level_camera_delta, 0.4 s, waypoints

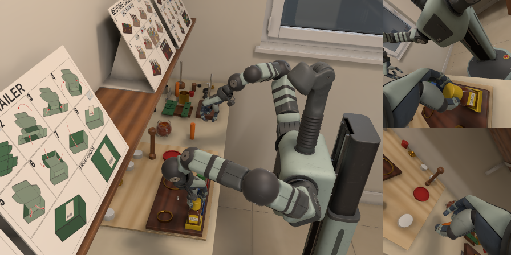R 116 796 1439, 0 100 0, -96 0 26, 15, tips 13 20 104, 13 58 105, 5 37 62, -8 34 55. L 63 857 987, 0 100 2, -68 1 -73, 26, tips 13 -18 104, 21 -57 105, 5 -57 105, -9 -36 47. Base. Camera 977, 3 51 86, 100 -6 0

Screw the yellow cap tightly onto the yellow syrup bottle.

R500500501500500500501t500500500i500500500m500500500r500500500 L502501499500536500501t500501500i500499500m500499500r500501500 B500500500
